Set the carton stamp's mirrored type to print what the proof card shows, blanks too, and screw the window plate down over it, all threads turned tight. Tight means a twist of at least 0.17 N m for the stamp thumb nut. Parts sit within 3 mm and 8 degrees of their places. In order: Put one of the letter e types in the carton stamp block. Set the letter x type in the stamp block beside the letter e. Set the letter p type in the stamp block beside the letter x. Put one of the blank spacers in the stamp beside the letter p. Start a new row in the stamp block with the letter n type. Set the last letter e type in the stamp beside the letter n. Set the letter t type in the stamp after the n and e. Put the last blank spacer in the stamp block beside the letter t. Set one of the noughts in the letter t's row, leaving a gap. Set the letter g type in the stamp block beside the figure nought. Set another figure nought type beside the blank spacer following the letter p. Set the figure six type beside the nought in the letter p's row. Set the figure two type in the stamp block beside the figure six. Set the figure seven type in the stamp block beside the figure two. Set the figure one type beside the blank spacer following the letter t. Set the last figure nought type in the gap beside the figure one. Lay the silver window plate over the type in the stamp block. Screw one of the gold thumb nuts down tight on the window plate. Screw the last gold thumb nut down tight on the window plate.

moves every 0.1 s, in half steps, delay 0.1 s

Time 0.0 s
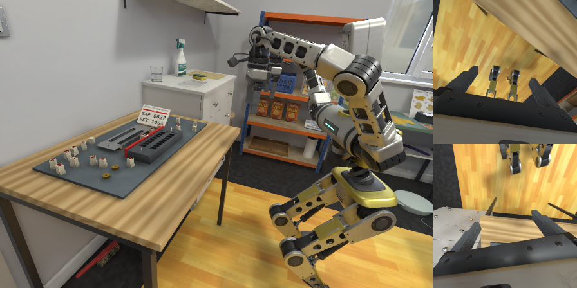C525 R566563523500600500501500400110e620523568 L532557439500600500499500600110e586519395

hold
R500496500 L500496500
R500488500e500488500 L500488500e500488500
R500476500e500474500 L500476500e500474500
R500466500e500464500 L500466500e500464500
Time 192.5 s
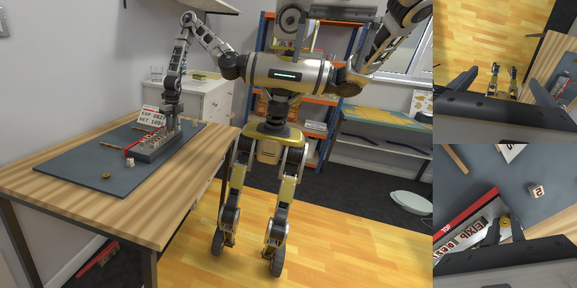C525 R452612506500600500565500576023e468495540 L555513373500600500405500531110e614475410

hold
R502498499500542500500e507508510
R502498499500586500500
R502498499500602500500
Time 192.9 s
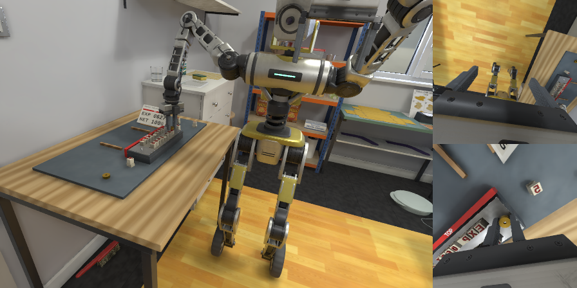C525 R452612506500600500577500564023e468496541 L555513373500600500405500531110e614475410

R502498499500596500500
R502498499500560500500
hold
hold
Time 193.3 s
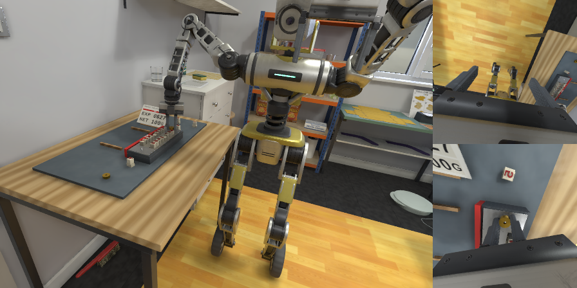C525 R452612506500600500600500505023e469497543 L555513373500600500405500531110e614475411

hold
R502498499500478500510
R502498499500452500507
R500498500500426500500e497496495
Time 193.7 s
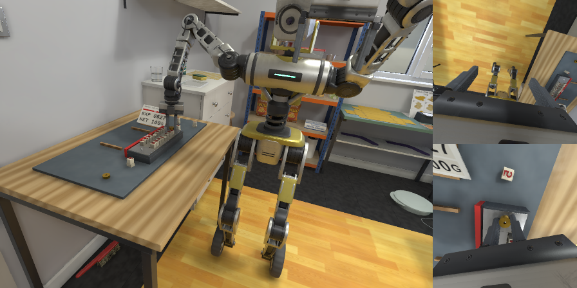C525 R452612506500600500599500510030e469497543 L555513373500600500405500531110e614475411

R499500498500408500500
R500502500500400500500
R500500500500398500500
R499500498500398500500
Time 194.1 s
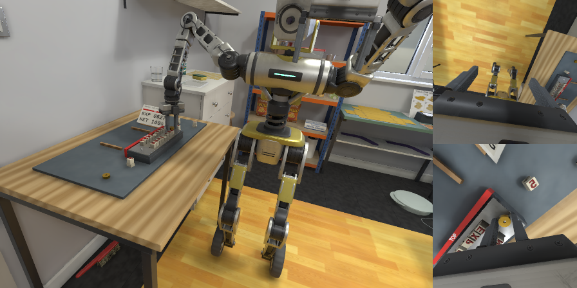C525 R452612506500600500573500568030e468496541 L555513373500600500405500531110e615474410

R500500500500398500500e496492491
R498500501500398500500
R498500501500398500500
R500500500500398500500
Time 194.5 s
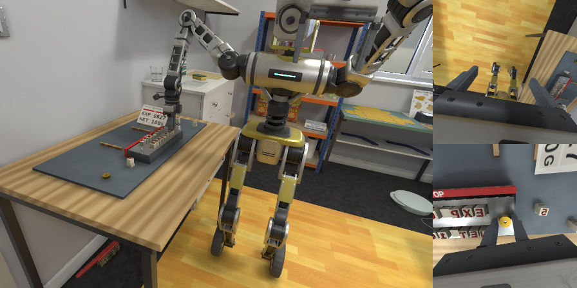C525 R452612506500600500505500600030e467494538 L555513373500600500405500531110e615474410

R500500500500398500500
R500500500500398500500e498494489
R500500500500398500500
R500500500500398500500
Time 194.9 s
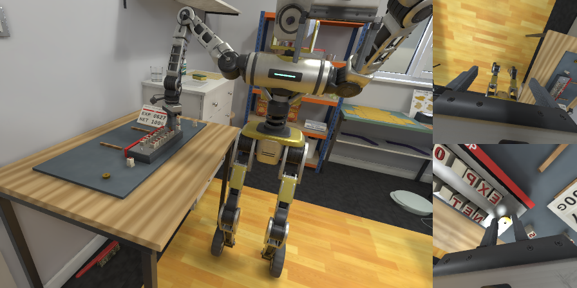C525 R452612506500600500441500581030e465492535 L555513373500600500405500531110e614475410

R500500500500398500500
R500500500500398500500e494494487
R500500500499400498500
R500500500500418500500
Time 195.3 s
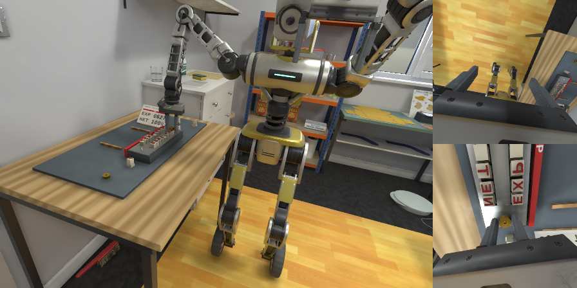C525 R452612506499600500400499507030e464490532 L555513373500600500405500531110e614475411

R500500500500442500500
R502500499500470500500
R500500500500490500500
hold
